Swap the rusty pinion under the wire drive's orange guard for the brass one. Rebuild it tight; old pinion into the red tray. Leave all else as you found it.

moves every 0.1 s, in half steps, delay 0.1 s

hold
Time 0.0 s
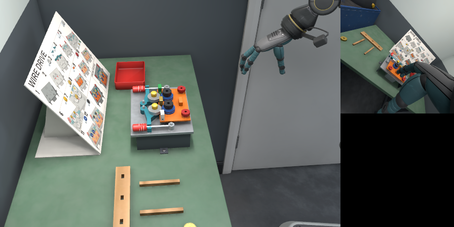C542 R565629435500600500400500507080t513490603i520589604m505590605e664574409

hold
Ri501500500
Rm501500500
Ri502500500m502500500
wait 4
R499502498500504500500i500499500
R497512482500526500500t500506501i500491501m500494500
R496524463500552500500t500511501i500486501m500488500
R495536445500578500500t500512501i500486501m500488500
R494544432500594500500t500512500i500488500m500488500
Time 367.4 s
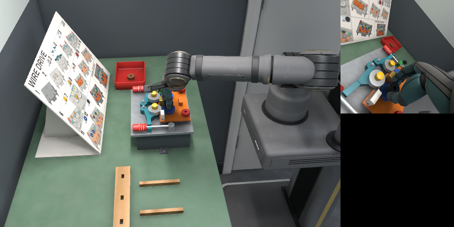C542 R502664445499600499508501600021t512523604i520555605m506558605e578617409

R502504501499656496500e367522560
R502502501499628496500e397502565
R500500500499584496500
R501500498
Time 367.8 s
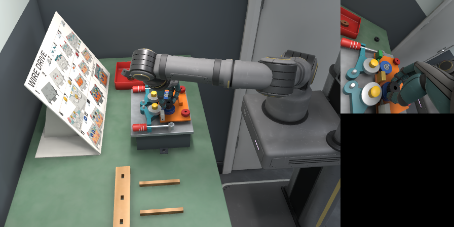C542 R502664445499600500575500566021t512522604i520555605m506557605e561619417

hold
hold
hold
R499500502500500500500
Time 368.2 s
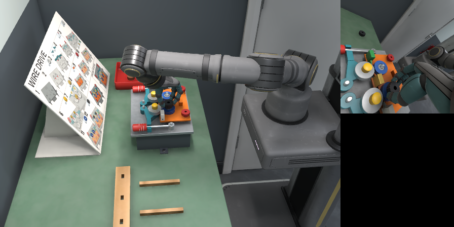C542 R502664445500600500583500556021t512522604i520555605m506557605e560619419

hold
hold
Rt505519494m499490496
hold
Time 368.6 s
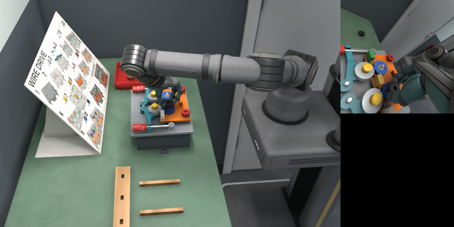C542 R502664445499600501583500556021t512522604i520555605m506557605e560619419

R500500500t503511497i499494498m499494498
R501500498t500501500i500499500m500499500
R501498498499474498500t499499500i500501500m501501500
R501490496499428498500t499499500i500502500m501502500
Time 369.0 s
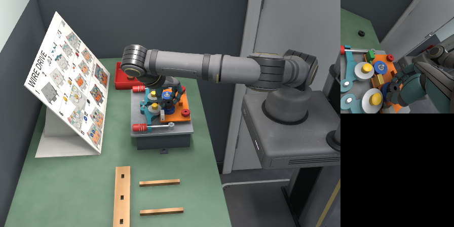C542 R502665445499600501582500557023t513520604i520555605m506558605e560619418

R501486496499382498500t500499500i500502500m501503500
R501484496500352500500t500498500i500503500m500503500
R502488499502338501500t500496500i500505500m500504500e642426483
R502492499502332499500m499503500
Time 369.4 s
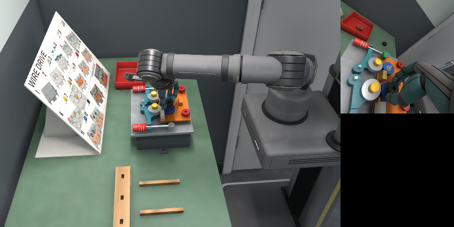C542 R502663445499600499529501596029t512519604i520559605m506561605e576612413

R502494499504330499500m499501500
R502496499504330499500t500499500
R501498498504330499500
R501500498502330501500
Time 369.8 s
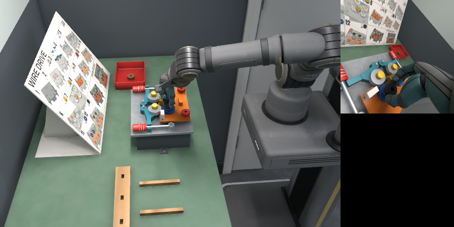C542 R502662445499600500444500583033t512516604i520562605m505562605e596597422

R501502498502338501500
R502508499500358500500
R500512500502378501500
R499514502502392499500
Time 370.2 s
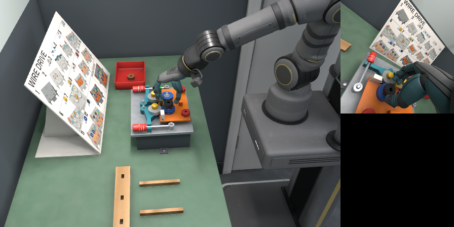C542 R503661444499600499402500517033t512516604i520562605m505562605e601584449

R499512504502396499500
R499508504502398499500
R497504503499396502500
R495502503499382502500
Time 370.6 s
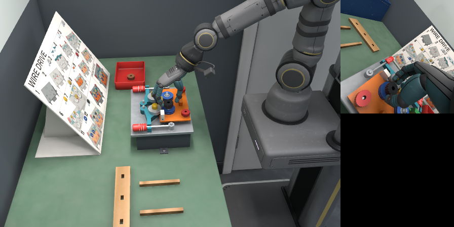C542 R503663445501600500407502464033t512516604i520562605m505562605e597582460

R496498501497362503500
R496498501497346503500
R496496501497338503500
R497498503498334501500
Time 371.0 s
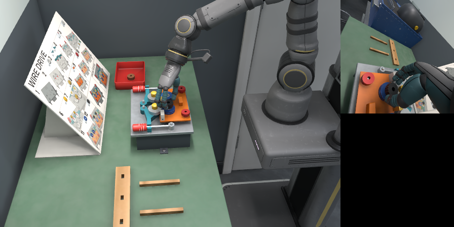C542 R503663444500600501457501410033t512516604i520562605m505562605e582584467

R499498504498332499500
R499500504498332499500
R500500506498332499500
R498500506501334498500
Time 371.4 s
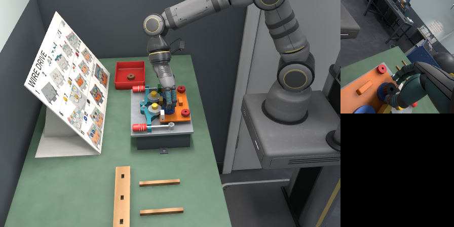C542 R503663444499600500544500410033t512516604i520562605m505562605e563593471

R498500506501336498500
R499504504502374499500
R499508502502422499500
R499508502
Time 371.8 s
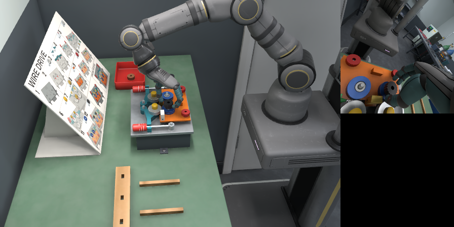C542 R503663445500600500592500462033t512516604i520562605m505562605e552602469

hold
R499502502500496500500
hold
R499500502
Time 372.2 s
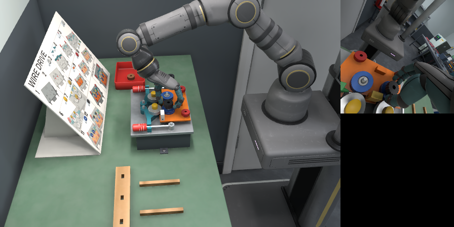C542 R503664445500600500594500467033t512516604i520562605m505562605e551603468

hold
Rt500502500i500499500m500499500
Rt500505500i500495500m500496500
hold
Rt500505500i500495500m500496500
Rt500501500i500495500m500496500
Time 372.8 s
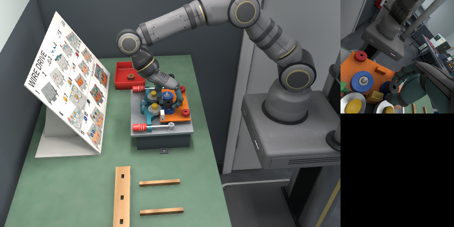C542 R503664445500600500594500467025t512520605i520558605m505558605e551603468

Rt500499500i499500500m500496500
R500500500500502500500t500502500i499499500m500499500
R499500502500538500500t501511498i499496499m500497499
R499500502500586500500t502519495i499491498m500494497
R499500502500628500500t502522493i499489497m500491496
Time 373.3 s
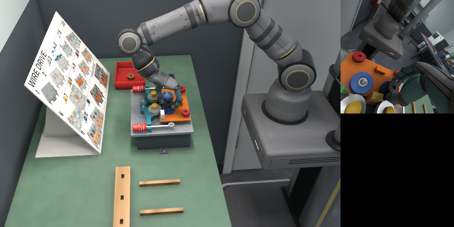C542 R503664445500600500588500453022t512521604i520557605m505557605e553601469

R500498500500652500500
R500498500500660500500t503521493i498489497m499491497
R500498500498664499500t504521493
R500498500498664499500
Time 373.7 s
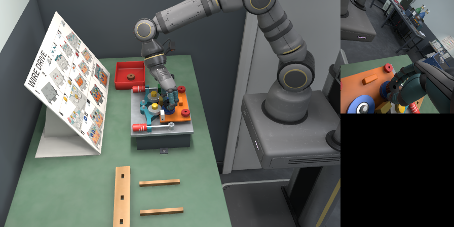C542 R503665445500600501526501404021t511522604i520555605m505555604e566591472

R500498500498666501500
R500498500500666500500
R500500500500664500500
R499500502499650502500
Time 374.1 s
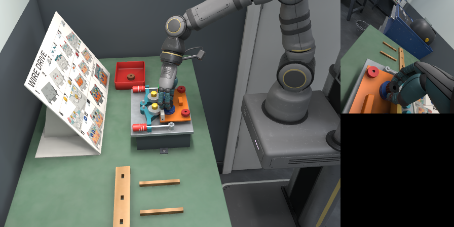C542 R503665445501600501442501418021t511521604i520555605m504555604e585584466

R501500502499632502500
R500498500499618504500e565496460
R500498500499608504500
R499498498499602504500e534504437
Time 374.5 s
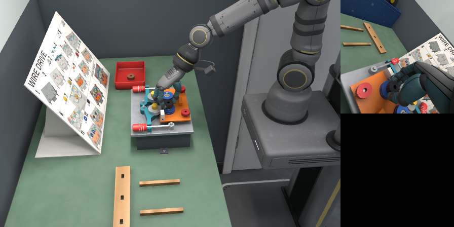C542 R503665445501600500404501473021t511523604i520556605m504556605e597582460

R499498498501598502500
R497496497501604502500e517522388
R496496499502622501500
R498498499502640501500t505520493e489572323
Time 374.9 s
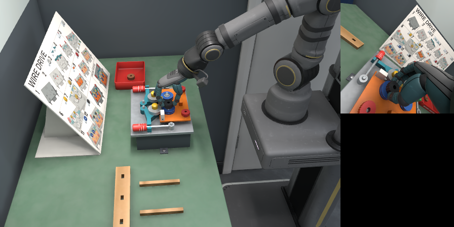C542 R503664445500600499404500528021t511523604i520556605m504556605e600585445

R498500501502654499500
R498502501502662499500
R498504499502664499500
R498502499502664499500
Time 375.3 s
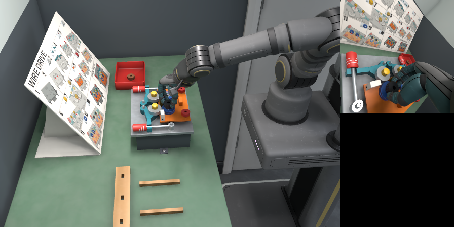C542 R503664445499600499457500590021t512522604i520556605m504556605e593599419

R498502499501664498500
R500502500501646496500e370570489
R500502500501600496500
R500500500501554496500
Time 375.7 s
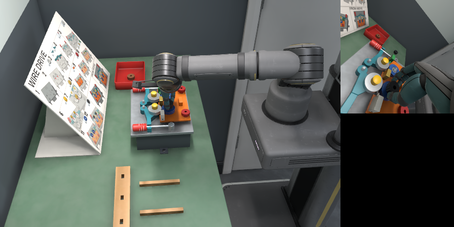C542 R503665445499600500533500595021t512522604i520556605m504556605e575612414

R500500500
hold
hold
hold
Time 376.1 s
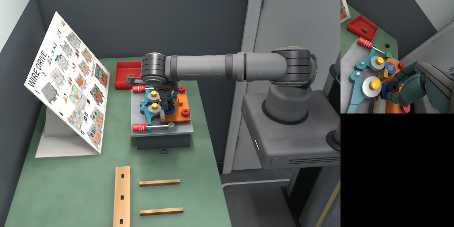C542 R503665445500600501542500591021t512522604i520556605m504556605e572613415

R499500502500500500500
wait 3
Rt503514496i499492498m501494498
R500498500499492498500t501504499i500498499m500498499
R500492500499450498500t500499500i500501500m500501500
R498486499499404498500t500499500i500502500m499502500
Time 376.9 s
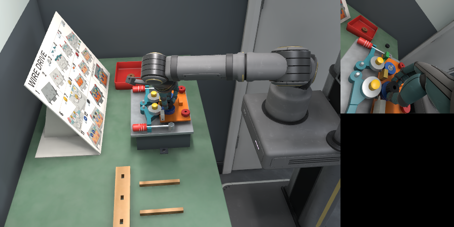C542 R503664445500600500537500593023t512521604i520557605m504556605e574612414

R500484500500364500500t500499500i500502500m500502500
R500486500502346501500t500498500i500502500m500502500e625408549
R502494501502338501500t500496500i500505500m500504500
R500498500502336499500i500504500m501504500
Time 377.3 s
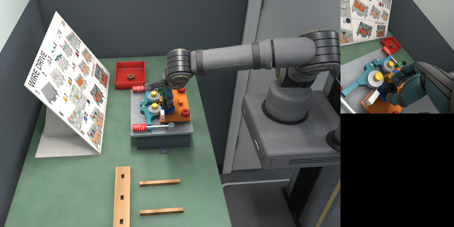C542 R502662445499600500465500594028t512519604i520560605m504559605e591600419

R500500500502336499500t501497500
R501502498502340501500t501499500
R502508499500356500500
R502514501500376500500
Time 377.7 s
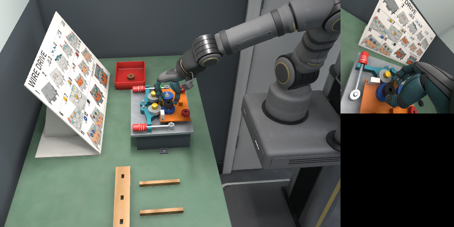C542 R503661445499600499406500535033t513516604i520562605m505562605e601585444

R500516500502390499500
R499512502502398501500
R499508504502400501500
R496502505499400502500
